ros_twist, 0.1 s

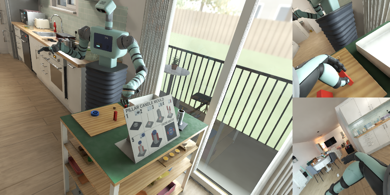R 371 -325 329, 72 66 -20, 68 -73 3, 81, tips 13 -10 103, 18 89 104, 3 90 105. L 376 434 104, -25 24 -94, 39 91 13, 16, tips 13 -24 104, 20 -52 105, 5 -54 105. Base. Camera 1422 911 723, -87 -28 -42, -37 92 16

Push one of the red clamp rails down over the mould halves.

right_twist: {linear: {x: 0.000, y: 0.000, z: 0.000}, angular: {x: 0.00, y: 0.00, z: 0.00}}
right_gripper: {position: 0.081}
right_thumb: {thumb_x: 0.000, thumb_y: 0.000, thumb_z: 0.000}
right_index: {index_x: 0.000, index_y: 0.000, index_z: 0.000}
right_middle: {middle_x: 0.000, middle_y: 0.000, middle_z: 0.000}
left_twist: {linear: {x: -0.021, y: 0.038, z: 0.034}, angular: {x: -0.04, y: -0.03, z: 0.41}}
left_gripper: {position: 0.001}
left_thumb: {thumb_x: 0.000, thumb_y: 0.000, thumb_z: 0.000}
left_index: {index_x: 0.000, index_y: 0.000, index_z: 0.000}
left_middle: {middle_x: 0.000, middle_y: 0.000, middle_z: 0.000}
cmd_vel: {linear: {x: 0.000, y: 0.000}, angular: {z: 0.00}}
